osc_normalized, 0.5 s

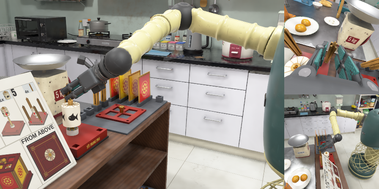R 826 166 154, 83 -2 -56, -3 -100 0, 32. Base. Camera 209 947 468, 38 -87 -31, -91 -41 1

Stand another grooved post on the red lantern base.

[-0.222, -0.503, 0.203, -0.007, 0.005, -0.009, 0.37, 0.000, 0.000, 0.000]
